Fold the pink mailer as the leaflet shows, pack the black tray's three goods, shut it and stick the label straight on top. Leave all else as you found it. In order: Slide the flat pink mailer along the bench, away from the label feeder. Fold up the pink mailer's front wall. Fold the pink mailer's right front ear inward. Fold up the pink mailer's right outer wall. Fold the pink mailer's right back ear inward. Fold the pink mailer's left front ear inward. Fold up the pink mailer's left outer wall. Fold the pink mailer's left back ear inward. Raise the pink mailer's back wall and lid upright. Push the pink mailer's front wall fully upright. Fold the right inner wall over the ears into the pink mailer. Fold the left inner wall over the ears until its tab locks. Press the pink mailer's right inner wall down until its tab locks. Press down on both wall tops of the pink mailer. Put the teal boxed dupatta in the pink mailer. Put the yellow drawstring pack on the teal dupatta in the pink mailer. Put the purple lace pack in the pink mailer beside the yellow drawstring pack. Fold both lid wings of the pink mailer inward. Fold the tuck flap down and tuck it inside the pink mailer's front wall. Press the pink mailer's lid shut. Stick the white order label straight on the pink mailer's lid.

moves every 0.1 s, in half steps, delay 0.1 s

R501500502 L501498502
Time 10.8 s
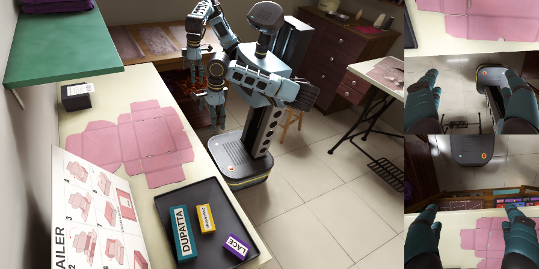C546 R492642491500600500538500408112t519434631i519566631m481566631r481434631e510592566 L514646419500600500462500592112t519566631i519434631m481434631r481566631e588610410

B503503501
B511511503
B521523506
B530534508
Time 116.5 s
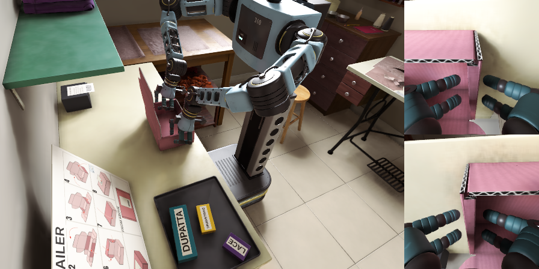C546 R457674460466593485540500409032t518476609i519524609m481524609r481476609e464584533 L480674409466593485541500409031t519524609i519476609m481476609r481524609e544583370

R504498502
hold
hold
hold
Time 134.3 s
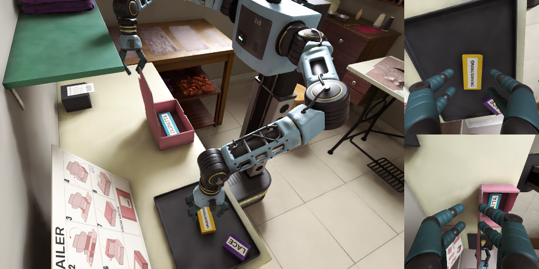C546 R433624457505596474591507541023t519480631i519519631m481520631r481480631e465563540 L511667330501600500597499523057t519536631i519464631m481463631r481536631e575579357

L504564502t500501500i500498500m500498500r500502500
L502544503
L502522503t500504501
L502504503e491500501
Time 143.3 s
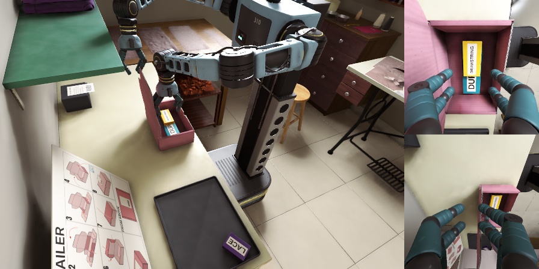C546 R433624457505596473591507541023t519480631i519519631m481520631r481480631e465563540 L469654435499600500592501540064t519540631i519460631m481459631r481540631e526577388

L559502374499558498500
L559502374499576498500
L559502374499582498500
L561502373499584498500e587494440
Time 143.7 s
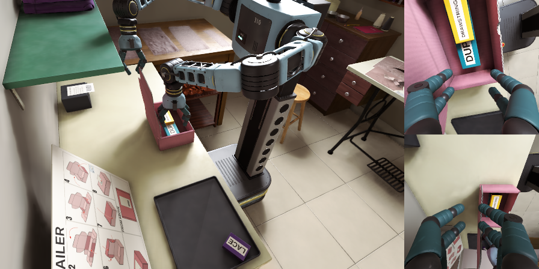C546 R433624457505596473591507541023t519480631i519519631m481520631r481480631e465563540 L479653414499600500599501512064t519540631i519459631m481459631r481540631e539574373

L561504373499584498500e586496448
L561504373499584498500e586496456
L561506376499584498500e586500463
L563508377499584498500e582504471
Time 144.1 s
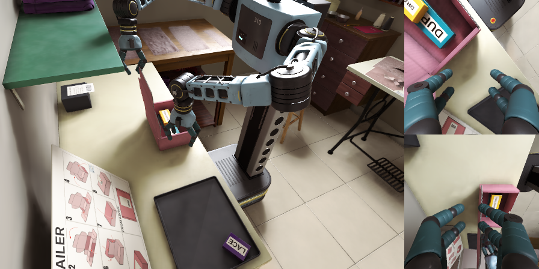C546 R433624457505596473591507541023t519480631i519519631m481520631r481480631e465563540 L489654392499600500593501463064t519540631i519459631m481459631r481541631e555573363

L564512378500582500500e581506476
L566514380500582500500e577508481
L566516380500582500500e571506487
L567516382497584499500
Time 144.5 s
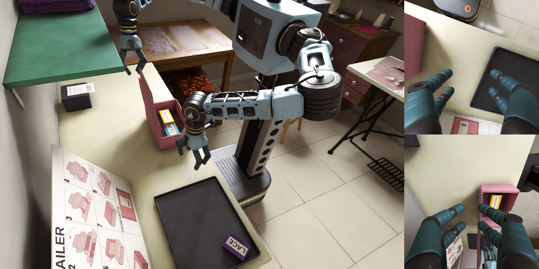C546 R433624457505596473591507541023t519480631i519519631m481520631r481480631e465563540 L499656371499600501564501424064t519540631i519459631m481459631r481541631e570574358

L567518382497584499500
L566516384497584499500
L565516383497582499500
L568516383497582499500
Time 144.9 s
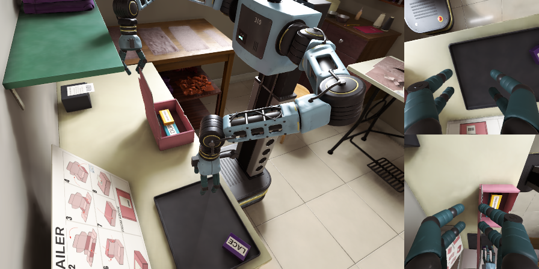C546 R433624457505596473591507541023t519480631i519519631m481520631r481480631e465563540 L510659350500600501520501402064t519540631i519459631m481459631r481541631e582576357

L567516382497584499500
L567516382497584499500
L565516383498580501500
L566516384498564501500e489508498
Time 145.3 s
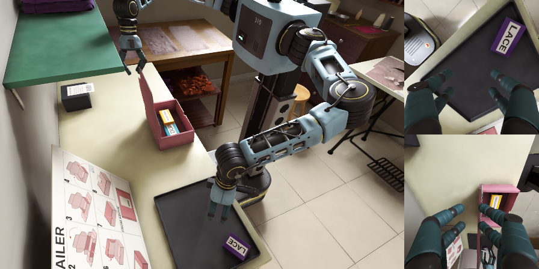C546 R433624457505596473591507541023t519480631i519519631m481520631r481480631e465563540 L522662330500600501471501404064t519540631i519459631m481459631r481541631e587577357

L561514390498544501500
L543508422497524499500
L522504461
hold
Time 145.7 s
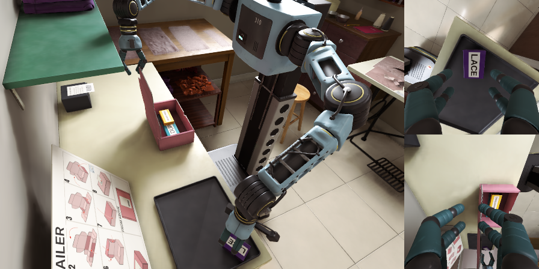C546 R433624457505596474591507541023t519480631i519519631m481520631r481480631e465563540 L532665311500600501443501418064t519540631i519459631m481459631r481541631e586579357

hold
hold
hold
hold
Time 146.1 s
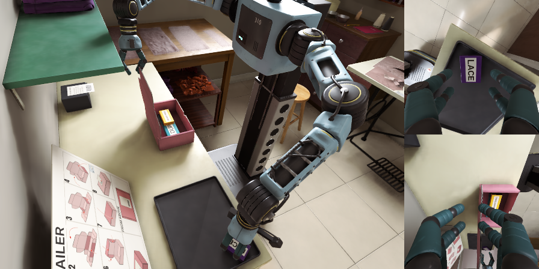C546 R433624457505596474591507541023t519480631i519519631m481520631r481480631e465563540 L533665309500600500442500418064t519540631i519459631m481459631r481541631e585579357

L501498504
L499498506
hold
hold
hold
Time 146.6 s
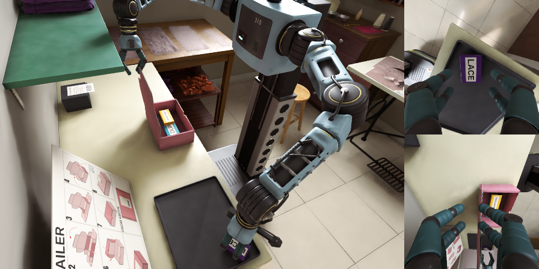C546 R433624457505596474591507541023t519480631i519519631m481520631r481480631e465563540 L533665310500600500442500418064t519540631i519459631m481459631r481541631e585579357

L501520504i500501500m500501500
L500544507t500493499i500511499m500511499r500489499
L501562509t500498500i500503500m500503500r500497500
L500562507t500489499i500516498m500516498r500484498
L502544506t500501500i500497500m500498500r500502500
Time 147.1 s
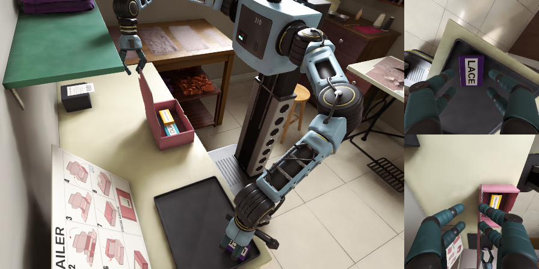C546 R433624457505596474591507541023t519480631i519519631m481520631r481480631e465563540 L533671310500600500442500418055t519536631i519465631m481465631r481535631e583582357

Lt500502500
Lt500505501i500493501m500493501r500506501
Lr500504500
Lt500501500i500499500m500498500r500502500
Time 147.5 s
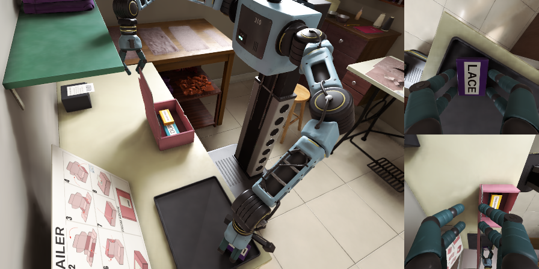C546 R433624457505596474591507541023t519480631i519519631m481520631r481480631e465563540 L533677311500600500442500418057t519537631i519463631m481464631r481536631e581584357

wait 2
Lt500488500i500512500m500512500r500488500
hold
Lt500499500i500502500m500502500r500498500
Lt500498499i500506499m500505499r500495499
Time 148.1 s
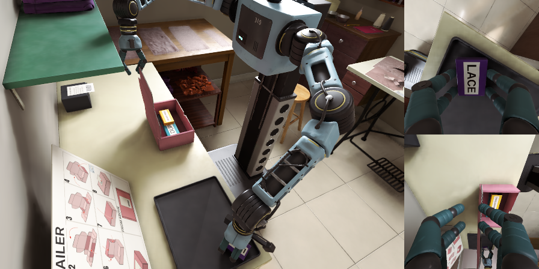C546 R433624457505596474591507541023t519480631i519519631m481520631r481480631e465563540 L533677311500600500442500418046t519531631i519468631m481468631r481532631e581584357

Lt500493498i500512497m500511497r500489497
Lt500490498i500516497m500515497r500485497
Lr500486497
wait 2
L501476502
L501450504
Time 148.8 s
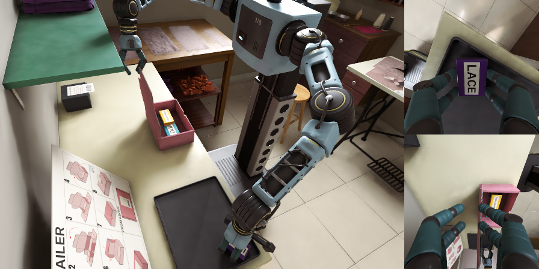C546 R433624457505596474591507541023t519480631i519519631m481520631r481480631e465563540 L533677311500600500442500418044t519530631i519470631m481470631r481531631e581584357

L497416509500502500500
L491398523500504500500
L473412552500510500500e532464497
L455442587500514500500
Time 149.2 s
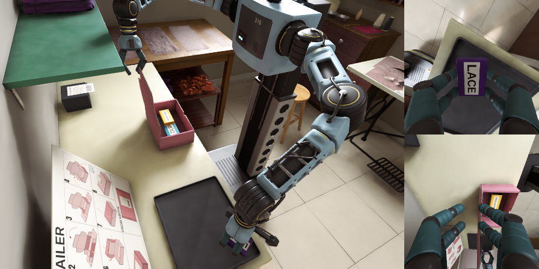C546 R433624457505596474591507541023t519480631i519519631m481520631r481480631e465563540 L532666312500600500442500419044t519530631i519470631m481470631r481531631e586580357

L442470610500518500500
L437484621502518499500
L436490622502520499500
L435490625502520499500
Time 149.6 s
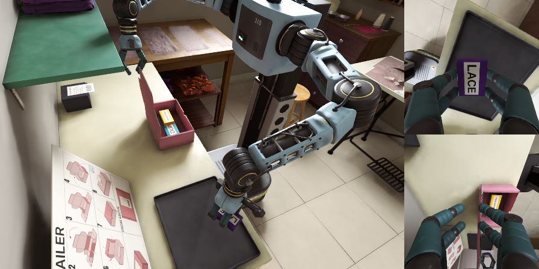C546 R433624457505596474591507541023t519480631i519519631m481520631r481480631e465563540 L523658327500600499434499425044t519530631i519470631m481470631r481531631e589576357

L435492625503520501500e456492496
L437490623503518501500e447490500
L436490622503518501500e438490501
L436490622500518500500e433492505
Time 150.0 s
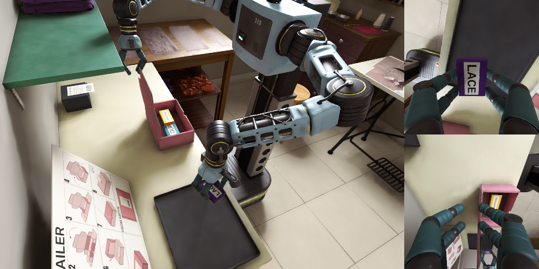C546 R433624457505596474591507541023t519480631i519519631m481520631r481480631e465563540 L512657348500600500426500433044t519530631i519470631m481470631r481531631e583575357

L436492622500520500500e424494509
L437492623501520502500
L438492622503520501500
L441494623503518501500
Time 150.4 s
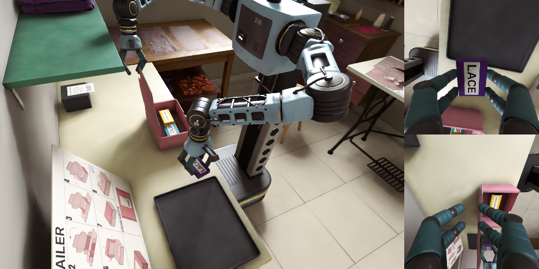C546 R433624457505596474591507541023t519480631i519519631m481520631r481480631e465563540 L500655369500600499419500441044t519530631i519470631m481470631r481531631e571574358

L442496624501518502500e409498531
L445498625501518502500
L445500625501518502500
L448500625501518502500
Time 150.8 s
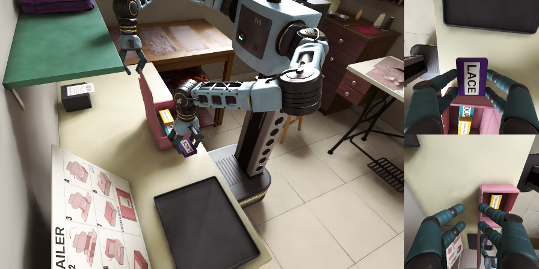C546 R433624457505596474591507541023t519480631i519519631m481520631r481480631e465563540 L490655390500600500413500451044t519530631i519470631m481470631r481531631e556574362

L448502625501514502500e407508559
L447502624500510500500e411506568
L447502624e411508575
L451500619
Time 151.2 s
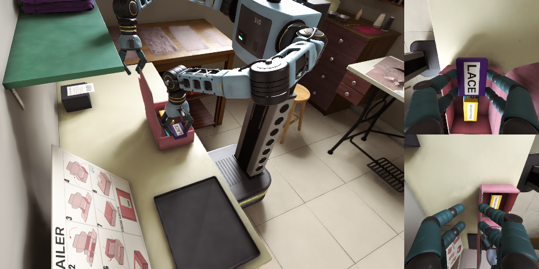C546 R433624457505596474591507541023t519480631i519519631m481520631r481480631e465563540 L480655411500600500409500459044t519530631i519470631m481470631r481531631e540575372

L467500583501500502500
L485498542
L498498511
hold
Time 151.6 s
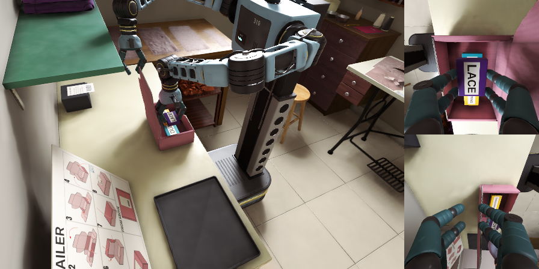C546 R432624457505596473591507541023t519480631i519519631m481520631r481480631e465563540 L473656427501600499409500459044t519530631i519470631m481470631r481531631e530576382

hold
hold
hold
L502500499
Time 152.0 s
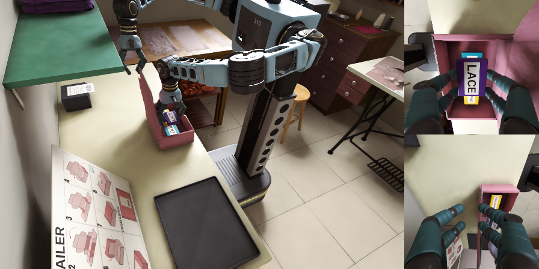C546 R433624457505596473591507541023t519480631i519519631m481520631r481480631e465563540 L473656427500600500409500459044t519530631i519470631m481470631r481531631e530576382

L503500498
hold
hold
L503498498
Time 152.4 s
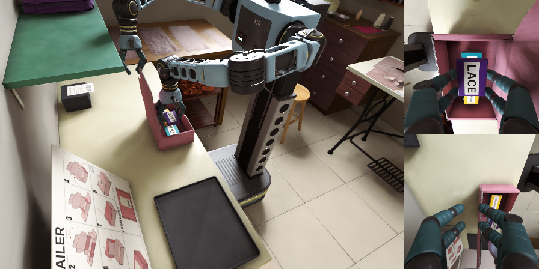C546 R433624457505596473591507541023t519480631i519519631m481520631r481480631e465563540 L473656427500600500409500459044t519530631i519470631m481470631r481531631e530576382

hold
hold
L503524501
L503552501
L503572501
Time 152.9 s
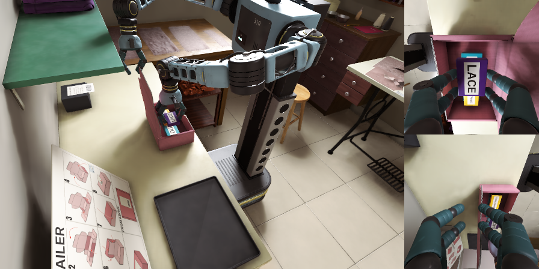C546 R433624457505596473591507541023t519480631i519519631m481520631r481480631e465563540 L473658427500600500409500459044t519530631i519470631m481470631r481531631e530577382

L501574502
L503560501
L503542501
Le496506508
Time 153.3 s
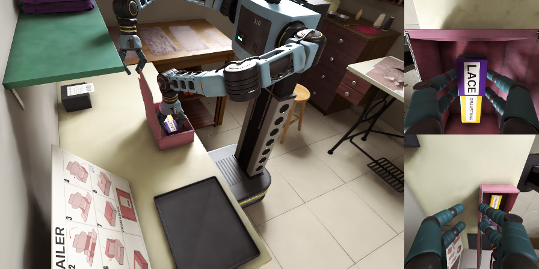C546 R432624457505596473591507541023t519480631i519519631m481520631r481480631e465563540 L473670427500600500409500459044t519530631i519470631m481470631r481531631e529584384

L503508501
hold
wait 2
Lt500496499i500507499m500506499r500493499
Lt500501500i500501500m500501500r500501500
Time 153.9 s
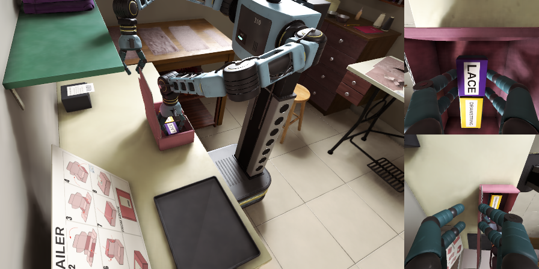C546 R433624457505596473591507541023t519480631i519519631m481520631r481480631e465563540 L473671427500600500409500459046t519531631i519469631m481469631r481531631e529584385

Lt500502500i500498500m500498500r500502500
Lt500504500i500496500m500496500r500504500
Lt500504500i500496500m500496500r500504500
hold
Li500497500m500497500
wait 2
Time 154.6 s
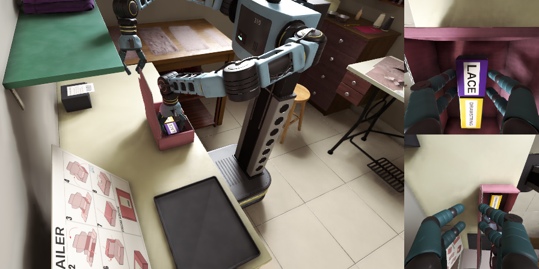C546 R433624457505596473591507541023t519480631i519519631m481520631r481480631e465563540 L473671427500600500409500459055t519536631i519465631m481465631r481536631e529584385

hold
Rt500502499i500496499m500495498r500505498 L502456499t500488500i500512500m500512500r500488500
Rt500511496i500483494m500482493r500518493 L503416498
Rt500504499i500493498m500492498r500508498 L506384491502500503500t500488500i500512500m500512500r500488500
Rt500513496i500481492m500481492r500519492 L511380478506500505500t500489500i500512500m500512500r500488500e533442456
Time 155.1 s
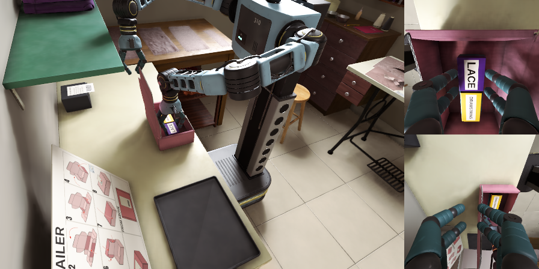C546 R432624457505596473591507541016t519483630i519515630m481515629r481485629e465563540 L473666427500600500409500459041t519528631i519471631m481471631r481529631e529581384

Rt500499501i500500501m500501501r500499501 L518384459510500508500t500494499i500510498m500510498r500490498e550442446
Rt500495503i500509504m500509504r500491504 L523392441512500511500t500497500i500504500m500503500r500496500
Rr500489504 L528402428515502511500t500495499i500508498m500507498r500492498
Rm500508503 L532404420516502513500t500485495i500521491m500521491r500478491
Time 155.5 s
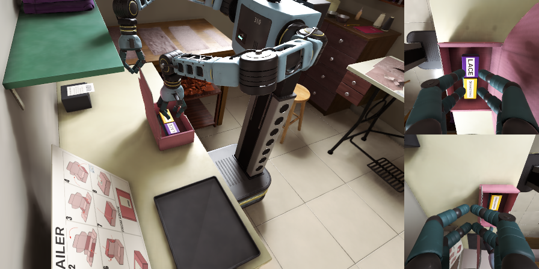C546 R433624457505596473591507541004t519487629i519508628m481509628r481491628e465563540 L475646421495600505409497459021t519519630i519482630m481482630r481518630e537571375

R508498502 L534408416516502513500t500496499i500507498m500507498r500493498
R513500505499500503500 L529412415515500514500t500489496i500517493m500517493r500483493
R518500509 L502422418513500513500t500508503i500489505m500490505r500511504
R520500511499500503500 L470440424512500511500t500507503e526492489
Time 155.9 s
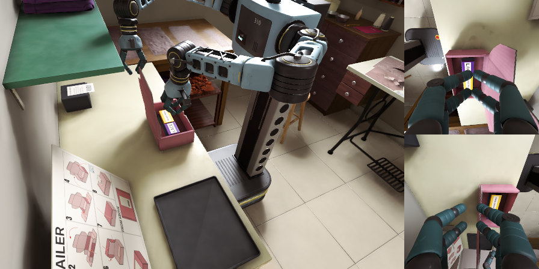C546 R433624457504596473591507541017t519483631i519517631m481516631r481483631e465563541 L480630407486598514409493460000t519510628i519495626m481493627r481506627e554568364

R518500509 L430470441510502508500e472498512
R516506509499500503500 L407498460
R512526507 L426532480501500502500r500502501
R509548506 L462556494
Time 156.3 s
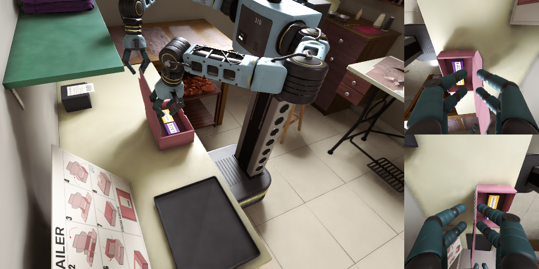C546 R436624459503596473591509541018t519483631i519517631m481517631r481483631e466562543 L471623396482596521409491460016t519517631i519484631m481484631r481516630e554567364

R508564504 L493570500
R507564503 L504570502
R506546501 L506550501
hold
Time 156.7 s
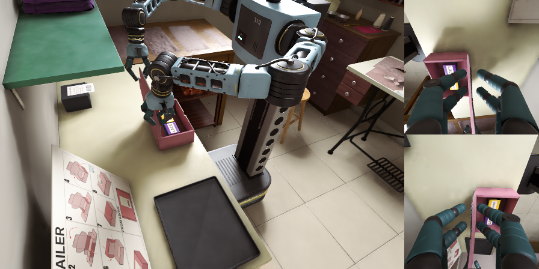C546 R437634459502596473591509541018t519483631i519517631m481517631r481483631e465566544 L466633395482596520409491460017t519517631i519484631m481483631r481517631e550572366

hold
hold
hold
hold
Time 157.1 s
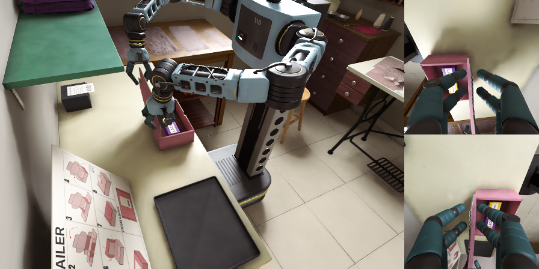C546 R437637459502596473591509541018t519483631i519517631m481517631r481483631e465568544 L466637395481596520409491459017t519517631i519484631m481483631r481517631e550573366

hold
R502498499
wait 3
Rt500506499i500495500m500495500r500504500 Lt500495500i500505500m500505500r500495500
hold
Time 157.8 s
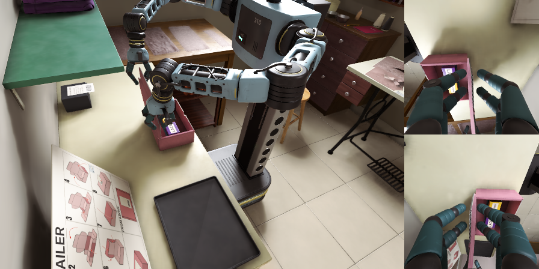C546 R437636459502596473591509541018t519483631i519517631m481517631r481483631e465568544 L466636395481596520409491459017t519517631i519484631m481483631r481517631e550573366

Rt500506500i500495500 Lt500495500i500505500m500505500r500495500
Rt500504500i500495500m500495500r500504500 Lt500495500i500505500m500506500r500495500
Rt500504500i500495500m500495500r500504500 Lt500495500i500505500m500505500r500495500
Rt500505500i500495500r500504500 Lt500495500i500505500m500505500r500495500
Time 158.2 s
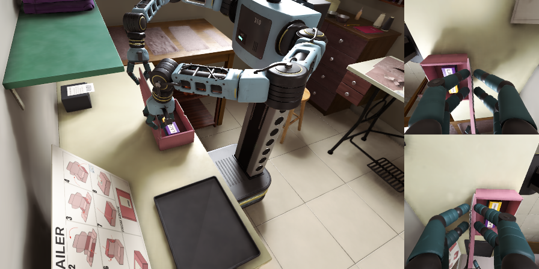C546 R437636459502596473591509541005t519490631i519511631m481511631r481488631e465568544 L466636395481596520409491459005t519510631i519489631m481490631r481511631e550573366

Rt500505500i500495500m500495500r500504500 Lt500495500i500505500m500505500r500495500
Rt500499500i500499500m500495500r500504500 Lt500496498i500508497m500508497r500493497
Rm500500499r500504500 Lt500486492i500523487m500522487r500478487
Rt500511495i500483492m500486493r500514494 Lt500477485i500535474m500534474r500466475
Rt500522489i500470481m500472482r500528483 Lt500475483i500537470m500536470r500463471
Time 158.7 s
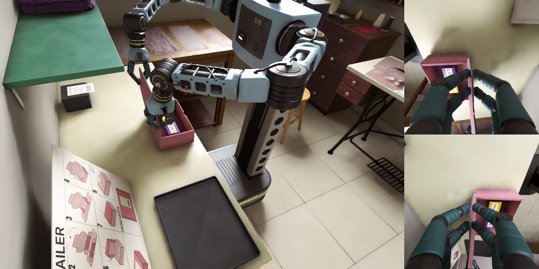C546 R437636459502596473591509541002t519491631i519509632m481507632r481491631e465568544 L466636395481596520409491459000t519507631i519492631m481493631r481508631e550573366

Rt500528482i500461469m500462470r500536471 Lt500476484m500535472r500464472
Rt500526483m500463471 Li500536472
Rr500535472
hold
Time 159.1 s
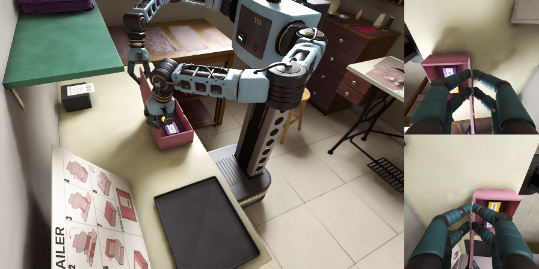C546 R437636459502596473591509541000t519494630i519507631m481506630r481493630e465568544 L466637395481596520409491459000t519506630i519493630m481494630r481507631e550573366

hold
R508498504497520499500e502492506 L508498504501480502500e505492497
R513498505496540498500e505486514 L513498508504460502500e514488493
R522498507494558499500 L518498512504444502500
R525498505493564497500 L522498514506436501500
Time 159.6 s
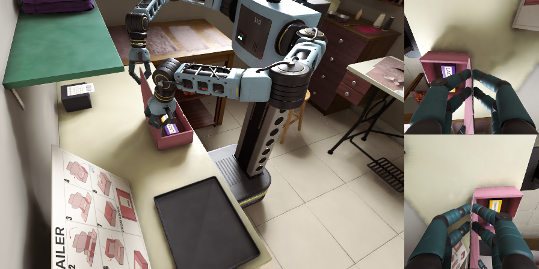C546 R438637459499596472596509528000t519494630i519506631m481506630r481493630e465566545 L467637396478596518416491447000t519506630i519494630m481494630r481507631e551572365

R526498502493570497500 L520496518507430503500
R526498502492574496500 L519498521507426503500
R529500500492576498500e503482501 L519500524508424504500
R536502500490576500500e502482496 L524502527507424507500
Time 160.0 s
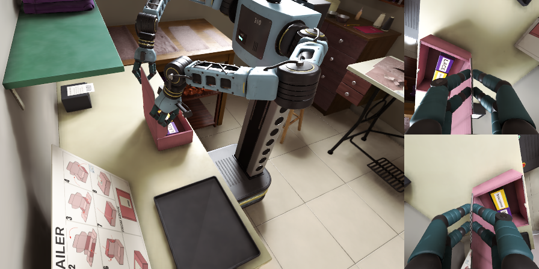C546 R442636460488595471599508487000t519494630i519506631m481506630r481494630e466564547 L470636398471595510444492418000t519506630i519494630m481494630r481506630e555571363

R539502497488576501500e500484490 L526504531507424510500
R542504498487576502500e499490488 L527504532507424510500
R544508497485574503500e497494478 L527508535506426513500
R544510497483572507500 L527510535506428515500
